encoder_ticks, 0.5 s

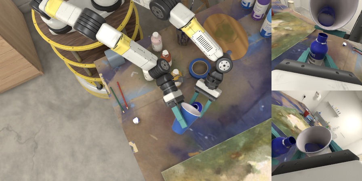R joints -28 65 6 72 -132 45 -107, 878 200 215, 97 3 -26, 24 -47 85, 78. L joints 23 67 -6 49 53 67 68, 824 273 112, 38 -68 -63, -88 -48 -1, 53. Camera 1140 37 1517, -36 2 -93, 40 91 -14
1726,2790,2115,2871,549,2556,834,78,2306,2813,1983,2608,2656,2808,2822,53

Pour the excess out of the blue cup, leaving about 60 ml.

1725,2790,2115,2871,549,2557,834,77,2306,2812,1982,2608,2656,2809,2822,48
